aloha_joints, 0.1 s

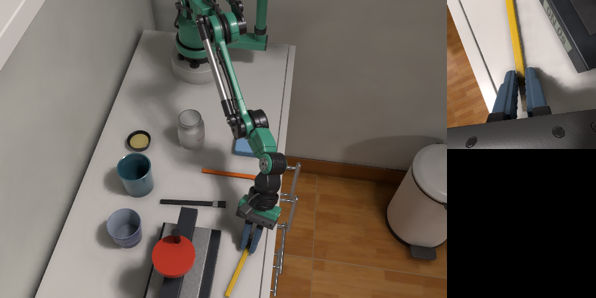R joints -29 72 121 -26 66 -130, 502 199 817, 55 -15 -82, -27 -96 0, 9. Camera 890 219 1663, -58 -10 -81, -16 99 -1
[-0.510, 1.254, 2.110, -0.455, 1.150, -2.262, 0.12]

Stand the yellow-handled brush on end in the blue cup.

[-0.510, 1.168, 2.067, -0.445, 1.153, -2.237, 0.08]
